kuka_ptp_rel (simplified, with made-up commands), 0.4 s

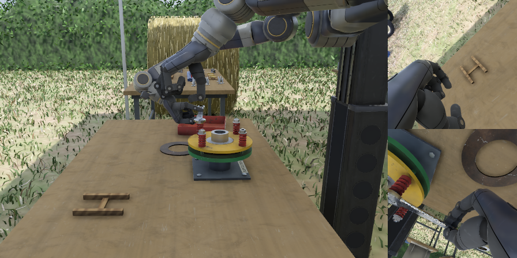R joints 29 76 -111 52 124 -112 37, 364 -176 146, -97 22 5, -6 -2 -100, 0, tips 16 38 124, 21 53 124, 9 53 123, -9 38 59, -21 38 55. L joints 84 103 -87 122 82 -54 35, 427 270 273, 0 0 -100, -99 17 0, 17, tips 17 -24 107, 17 -70 108, 6 -43 74, -10 -40 66, -22 -39 60. Torso joints 641. Base. Camera 421 985 424, -3 -96 -28, -100 3 -1

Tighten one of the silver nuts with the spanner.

R: PTP_REL {A1 8.81, A2 0.02, A3 -0.62, A4 9.53, A5 3.09, A6 6.34, A7 8.17}
R: GRIP(0.0)
L: PTP_REL {A1 0.10, A2 -0.05, A3 -0.08, A4 0.14, A5 -0.15, A6 0.07, A7 0.06}
L: GRIP(17.5)
